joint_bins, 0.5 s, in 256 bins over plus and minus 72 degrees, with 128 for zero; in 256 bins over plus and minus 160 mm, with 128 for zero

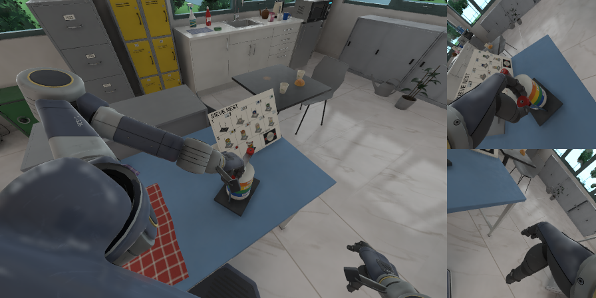R joints 60 -19 -28 125 13 -78 -35, 353 -267 902, 0 1 -100, 100 0 0, 96, tips 15 -12 123, 21 102 125, 4 107 125, -12 107 122, -28 105 102. L joints 64 100 -109 135 46 -52 73, 374 165 1022, 0 0 -100, -96 29 0, 21, tips 15 -29 124, 24 -63 125, 7 -67 125, -10 -43 56, -22 -41 51. Torso joints 653. Base. Head 30 48. Camera 100 40 1512, 58 33 -74, 50 -87 0

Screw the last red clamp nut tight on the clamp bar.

128 128 128 128 128 128 128 255 128 128 128 128 128 128 128 128 128 128 128 128 128 128 128 135 127 128 124 139 142 99 16 128 128 128 128 128 128 128 128 128 128 128 128 128 128 128 129 128 128 128 128 128
